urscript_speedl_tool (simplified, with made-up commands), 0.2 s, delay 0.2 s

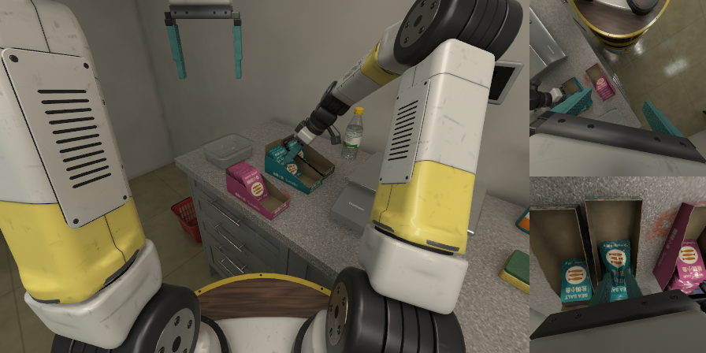R 94 423 735, -43 87 26, -53 0 -85, 27. L -118 104 547, 0 100 0, -100 0 -2, 110. Camera 510, 0 57 82, 100 0 0

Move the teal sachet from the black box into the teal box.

right: speedl(in_tool([0.000, 0.000, 0.000, 0.00, 0.00, 0.00]), a=5)
right: rq_move(72)
left: speedl(in_tool([0.000, 0.000, 0.000, 0.00, 0.00, 0.00]), a=5)
left: rq_move(0)
